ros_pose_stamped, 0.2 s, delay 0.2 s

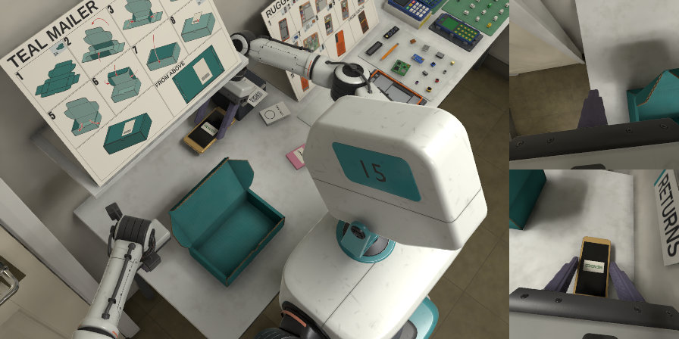R 624 -135 864, -3 57 -82, 100 4 0, 72. L 428 260 933, 14 0 -99, 1 -100 0, 0. Base. Camera -13 371 2100, 32 -35 -88, -74 -68 0
right_pose: {position: {x: 0.6243, y: -0.1352, z: 0.8639}, orientation: {x: -0.660, y: -0.690, z: -0.207, w: 0.216}}
right_gripper: {position: 0.0716}
left_pose: {position: {x: 0.4280, y: 0.2597, z: 0.9325}, orientation: {x: 0.998, y: 0.004, z: 0.068, w: 0.000}}
left_gripper: {position: 0.0000}
base: {forward: 0.0000, left: 0.0000, turn_left: 0.000}

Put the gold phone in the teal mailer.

right_pose: {position: {x: 0.5753, y: -0.1357, z: 0.8781}, orientation: {x: -0.660, y: -0.687, z: -0.205, w: 0.223}}
right_gripper: {position: 0.0678}
left_pose: {position: {x: 0.4278, y: 0.2596, z: 0.9327}, orientation: {x: 0.998, y: 0.004, z: 0.069, w: 0.000}}
base: {forward: -0.0001, left: 0.0000, turn_left: 0.000}
